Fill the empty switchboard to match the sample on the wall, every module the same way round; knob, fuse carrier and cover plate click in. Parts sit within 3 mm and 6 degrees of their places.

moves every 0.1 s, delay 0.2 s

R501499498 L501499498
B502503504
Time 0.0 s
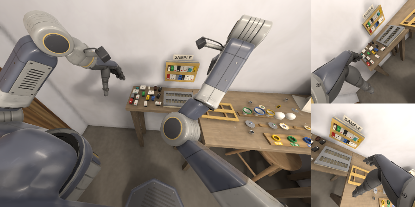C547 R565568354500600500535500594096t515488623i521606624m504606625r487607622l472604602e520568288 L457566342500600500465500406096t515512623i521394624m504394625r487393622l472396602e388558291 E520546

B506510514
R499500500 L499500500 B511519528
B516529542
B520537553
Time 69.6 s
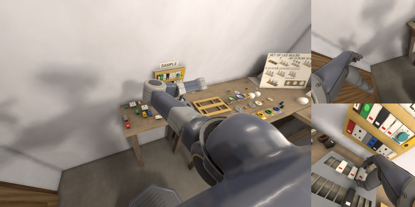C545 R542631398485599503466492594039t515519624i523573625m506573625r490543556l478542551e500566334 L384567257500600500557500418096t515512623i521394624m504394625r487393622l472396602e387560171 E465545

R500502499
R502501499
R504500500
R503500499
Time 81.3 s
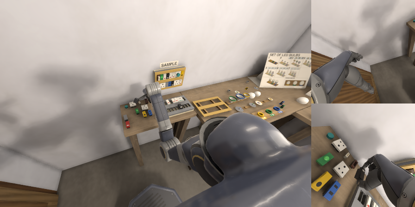C545 R491625388519595525445490583024t515520624i515574625m506545562r490543556l478542550e520626301 L384567257500600500557500418096t515512623i521394624m504394625r487393622l472396602e387559172 E465545

R496499483500472501500
R496499484499473501500
R497499484499473500500
R496499483500472500500
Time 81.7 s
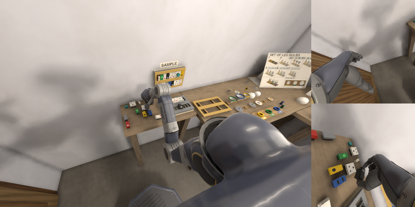C545 R488624381507595531415489552024t515520624i515574625m506545562r490543556l478542550e524628299 L384567257500600500557500418096t515512623i521394624m504394625r487393622l472396602e387559172 E465545

R496498483500472500500
R496498484500472500500
R496499484499473500500
R496499484499473500500
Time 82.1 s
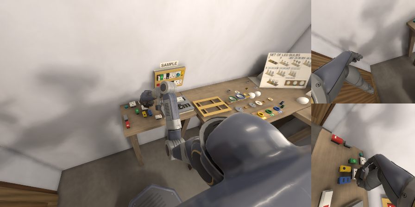C545 R486624373494595531401490512024t515520624i515574625m506545562r490543556l478542550e526627301 L384567257500600500557500418096t515512623i521394624m504394625r487393622l472396602e387559172 E465545

R496499484500472500500
R496499485500472501500
R496499485499473501500e504491514
R496498484500473500500e512491517
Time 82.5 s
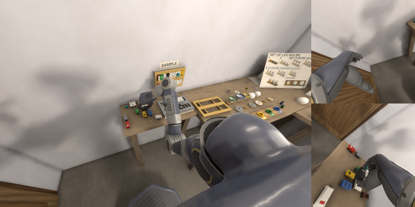C545 R483624366482595526405490470024t515520624i515574625m506545562r490543556l478542550e527624306 L384567257500600500557500418096t515512623i521394624m504394625r487393622l472396602e387559172 E465545

R496499484500473500500e516490518
R495499485499473500500e520487520
R495499485500472500500e524483523
R496499485500473500500e524480523
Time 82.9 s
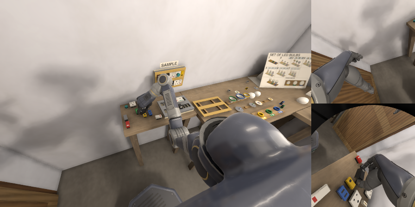C545 R480623359473595516426490434024t515520624i515574625m506545562r490543556l478542550e531621313 L384567257500600500557500418096t515512623i521394624m504394625r487393622l472396602e387559172 E465545

R496499485499474500500e519478523
R495499486499475500500e514476522
R496501487500478500500e509478519
R497503489500481501500e506482514
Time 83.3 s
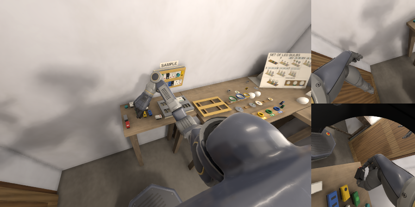C545 R478623353469595505455490411024t515520624i515574625m506545562r490543556l478542550e541612323 L384567257500600500557500418096t515512623i521394624m504394625r487393622l472396602e387559171 E465545

R498510493500488501500e505488509
R499516497500494500500e506494504
R500519498e507497501
R501519499e508498500
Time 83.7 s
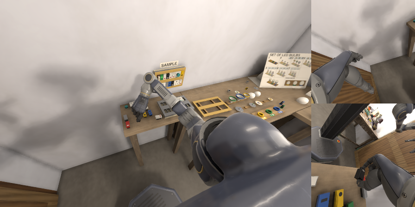C545 R476626348469595496482490402024t515520624i515574625m506545562r490543556l478542550e545605329 L384567257500600500557500418096t515512623i521394624m504394625r487393622l472396602e387559172 E465545

R501519499e508497500
R501519499e506497501
R501515500e503499500
R501510500
